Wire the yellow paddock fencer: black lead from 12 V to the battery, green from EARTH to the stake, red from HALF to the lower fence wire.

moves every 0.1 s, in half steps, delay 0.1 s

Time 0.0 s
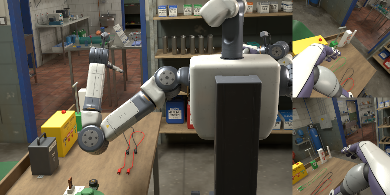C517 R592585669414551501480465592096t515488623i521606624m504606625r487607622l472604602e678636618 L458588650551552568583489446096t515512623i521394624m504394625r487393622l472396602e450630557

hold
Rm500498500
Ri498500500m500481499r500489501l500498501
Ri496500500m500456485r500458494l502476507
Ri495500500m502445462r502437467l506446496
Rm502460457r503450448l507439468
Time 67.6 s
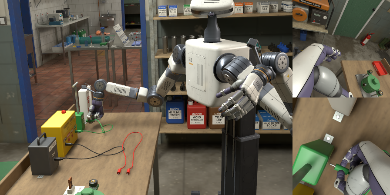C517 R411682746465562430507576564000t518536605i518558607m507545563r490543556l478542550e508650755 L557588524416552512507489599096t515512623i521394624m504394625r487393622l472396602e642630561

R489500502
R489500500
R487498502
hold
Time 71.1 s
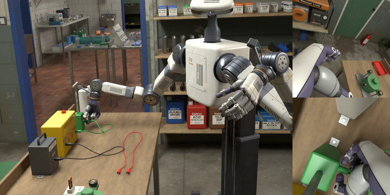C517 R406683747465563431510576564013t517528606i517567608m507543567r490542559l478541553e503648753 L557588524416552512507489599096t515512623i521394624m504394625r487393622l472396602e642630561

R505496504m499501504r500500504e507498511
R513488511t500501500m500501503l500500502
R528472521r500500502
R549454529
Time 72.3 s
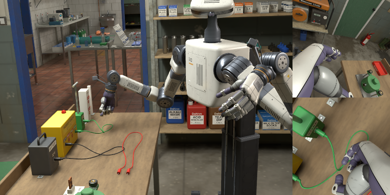C517 R432668732471568433491568573013t517527606i517567608m507543574r490540566l479539560e522654758 L557588524416552512507489599096t515512623i521394624m504394625r487393622l472396602e642630561

R548500392517462523500
R546500391516460525500
R545500393516460527500
R545502395513458528500e525506501
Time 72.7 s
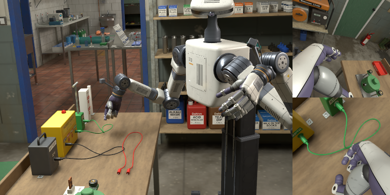C517 R442668711477572435463555575013t517527606i517567608m507543574r490540566l479539560e529656758 L557588524416552512507489599096t515512623i521394624m504394625r487393622l472396602e642630561

R544502397511458529500e523504500
R543502399508458531500e524504498
R544504397505460532500e524508492
R544506397503460533500e522510491
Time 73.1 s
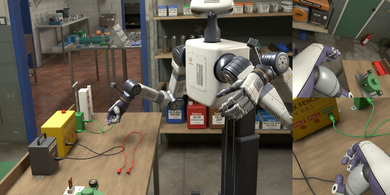C517 R450668691481574435434539564013t517527606i517567608m507543574r490540566l479539560e533658757 L557588524416552512507489599096t515512623i521394624m504394625r487393622l472396602e642630561

R545508393499460532500e522512487
R545508395497460531500e521512484
R545510393496462528500e519512477
R545514393494464528500e518514475
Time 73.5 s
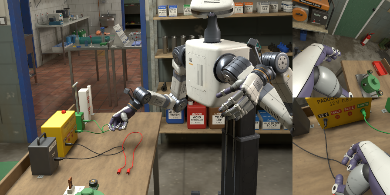C517 R459669670483571431413522544013t517527606i517567608m507543574r490540566l479539560e537660755 L557588524416552512507489599096t515512623i521394624m504394625r487393622l472396602e642630561

R545518389492466527500e517516466
R548522387491468524500
R545528393492472521500
R540536402493478514500
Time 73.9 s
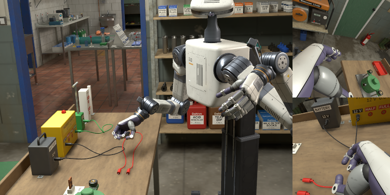C517 R468672649488565425403507522013t517527606i517567608m507543574r490540566l479539560e540663748 L557588524416552512507489599096t515512623i521394624m504394625r487393622l472396602e642630561

R533542422495486509500
R522546446e517512464
R513538471
R504522489500500500500
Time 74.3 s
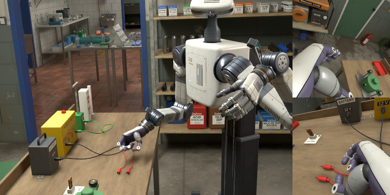C517 R475680633491562422401500511013t517527606i517567608m507543574r490540566l479539560e545666739 L557588524416552512507489599096t515512623i521394624m504394625r487393622l472396602e642630561

hold
hold
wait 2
R500500500
R499502491506500502500
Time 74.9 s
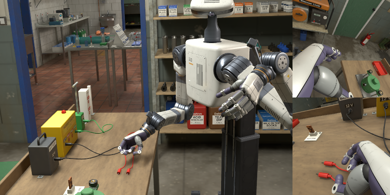C517 R475683632491562422401500511013t517527606i517567608m507543574r490540566l479539560e545667738 L557588524416552512507489599096t515512623i521394624m504394625r487393622l472396602e642630561

R497504478514500503500
R497506463526502505500
R497506456534502506500e457512437
R498506452540502508500e430506442
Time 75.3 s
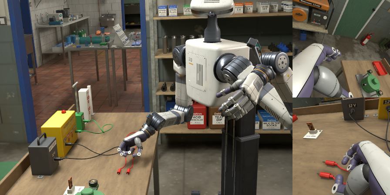C517 R475684627489570429401496512013t517527606i517567608m507543574r490540566l479539560e544668733 L557588524416552512507489599096t515512623i521394624m504394625r487393622l472396602e642630561

R495508456542500509500e411498446
R494512457542500509500e414494439
R494518457542500509500e432492430
R499524463535502509500e459494436
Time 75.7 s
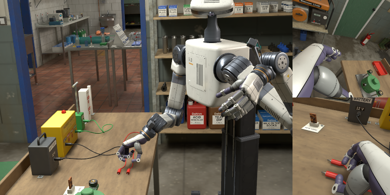C517 R474686620484585450401488510013t517527606i517567608m507543574r490540566l479539560e530669721 L557588524416552512507489599096t515512623i521394624m504394625r487393622l472396602e642630561

R501532475526500505500
R500536487514500503500
R499532497
R500522500
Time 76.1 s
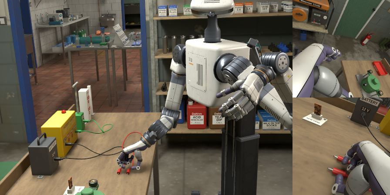C517 R474692616481591464402483508013t517527606i517567608m507543574r490540566l479539560e524668712 L557588524416552512507489599096t515512623i521394624m504394625r487393622l472396602e642630561

hold
hold
hold
hold
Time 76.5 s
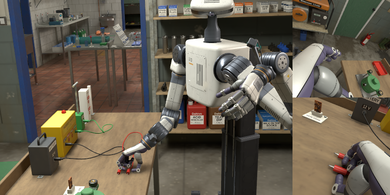C517 R474694616481591464402483508013t517527606i517567608m507543574r490540566l479539560e525668712 L557588524416552512507489599096t515512623i521394624m504394625r487393622l472396602e642630561

R501502498t500505500i500495500
R499504496
R501506496i500495500
Rt500502500i501495500
Ri501495500
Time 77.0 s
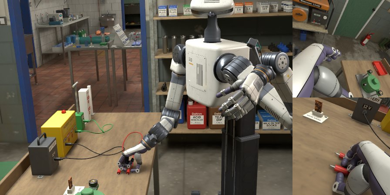C517 R474695615481591464402483508007t517531606i518562608m507543574r490540566l479539560e525668712 L557588524416552512507489599096t515512623i521394624m504394625r487393622l472396602e642630561

R499504502t500502500i501495500
Rt500503500i500495500
R499502504t499500500i500499500
Rt501510494i502489493m500500499r500500499l500500499
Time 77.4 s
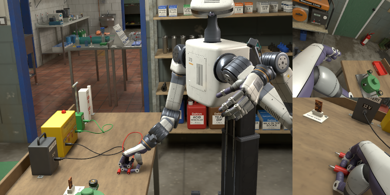C517 R474695616481591464402483508003t518533606i519557608m507543574r490540566l479539560e525668712 L557588524416552512507489599096t515512623i521394624m504394625r487393622l472396602e642630561

Rt503522486i505480484m500500497r500500497l500500497
Rt504525483i506477481
Rt502521487i505480485m500500497r500500497l501500497
Rt501516491i504483489m500500497r500500497l501501498
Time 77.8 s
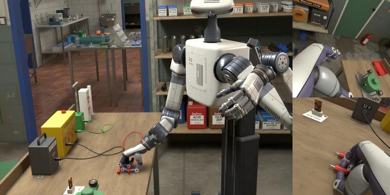C517 R474695616481591464402483508001t518535605i519557607m507544571r491540563l479539557e525668712 L557588524416552512507489599096t515512623i521394624m504394625r487393622l472396602e642630561

Rt500512494i503487492m500500497l501501498
Rm500500497r500500497l500500498
Rt501512493m500500497l500500498
Rm500500497r499500497l500500498
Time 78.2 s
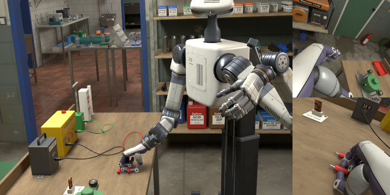C517 R474695616481591464402483508001t518535606i518557608m507544568r491540560l479540555e525668712 L557588524416552512507489599096t515512623i521394624m504394625r487393622l472396602e642630561

hold
R500498500m500501497r500501498l500501498
R500488500
R497472503500502500500
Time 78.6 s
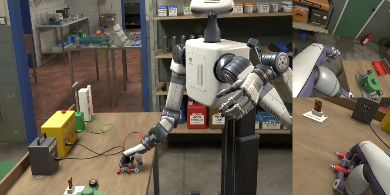C517 R474695616481591464402483508001t518535606i518557608m507544564r490540557l479541552e525668712 L557588524416552512507489599096t515512623i521394624m504394625r487393622l472396602e642630561

R487450512499504497500r499502499l500501499
R476436525498512493500e483496494
R460430541495526483500e472492490
R448436554494538476500e456488486
